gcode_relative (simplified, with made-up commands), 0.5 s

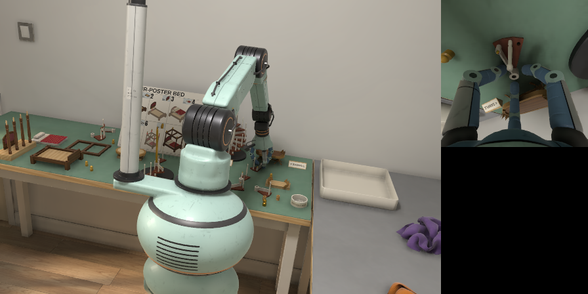R 622 -89 21, 18 -10 -98, 92 38 13, 31, tips 0 -24 147, 20 11 147, -20 12 147. Base. Camera -1071 -282 795, 90 21 -39, 26 -96 8

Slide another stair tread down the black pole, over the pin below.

G91 G1 X0.0 Y0.0 Z0.0 A0.0 B0.0 C0.0 S14.7
M100 (thumb) 0.0 8.5 0.1
M100 (index) -8.0 -4.8 0.2
M100 (middle) 8.1 -4.8 0.2
